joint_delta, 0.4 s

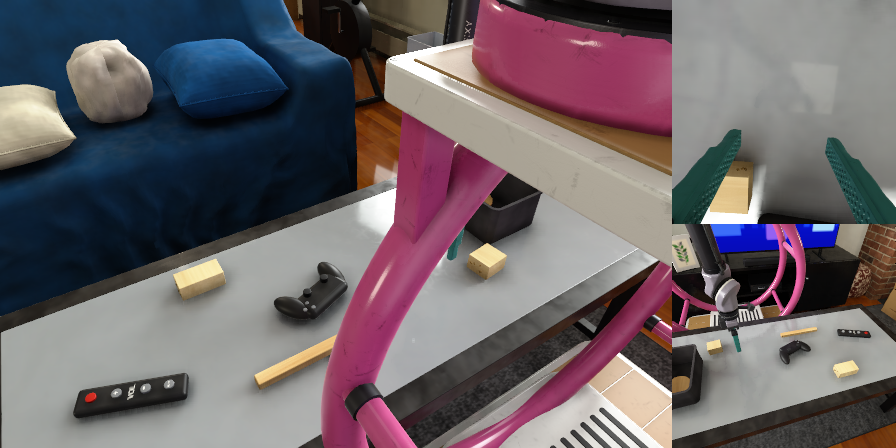R joints 124 91 1 97 10 -10 -136, -10 -448 82, 0 0 -100, 10 -99 0, 80. Camera 495 37 662, -39 -68 -62, -86 51 -1

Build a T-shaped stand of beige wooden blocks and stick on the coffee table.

R612504487463397540458500
